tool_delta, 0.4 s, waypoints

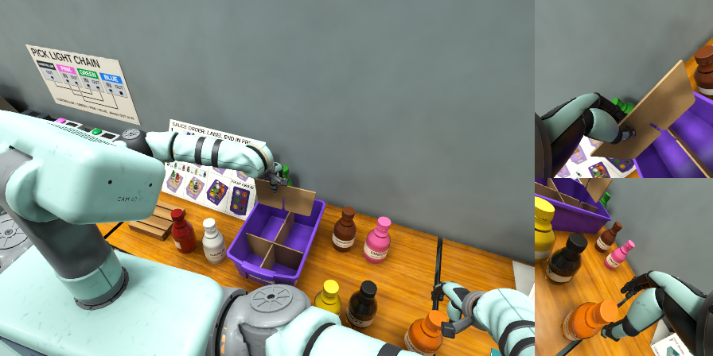R 358 661 314, 0 100 0, 10 0 100, 58, tips 13 4 105, 18 74 106, 3 74 106. L 5 612 673, 1 100 1, -38 2 -93, 0, tips 13 -33 105, 19 -45 105, 4 -46 105. Base. Camera 854, -2 65 76, 100 3 0

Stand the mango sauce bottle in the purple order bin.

R500500505500500500492t500504500i500496500m500495500 L500501508t501488496i499508497m500505498 B500500500
